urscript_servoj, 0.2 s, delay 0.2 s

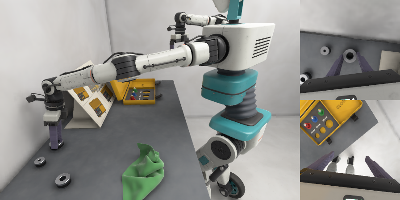R joints 106 24 -88 96 -74 97 -107, 434 -70 245, 0 0 -100, 0 -100 0, 128. L joints 78 73 -97 38 97 -65 29, 406 767 31, 10 19 -98, 89 -45 0, 55. Torso joints 337. Base. Camera -311 823 497, 69 -58 -43, -65 -76 -3
servoj([1.8496, 0.4187, -1.5355, 1.6740, -1.2997, 1.6898, -1.8654]) # right
rq_move(0) # right
servoj([1.3544, 1.2676, -1.6997, 0.6593, 1.6979, -1.1293, 0.5011]) # left
rq_move(145) # left
set_torso([0.337])
set_base([0.000, 0.000, 0.0000])

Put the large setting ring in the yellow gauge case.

servoj([1.8499, 0.4225, -1.5348, 1.6787, -1.2996, 1.6891, -1.8644]) # right
servoj([1.4099, 1.2999, -1.6898, 0.7089, 1.6478, -1.1741, 0.5235]) # left
rq_move(164) # left
set_base([0.000, 0.000, 0.0002])
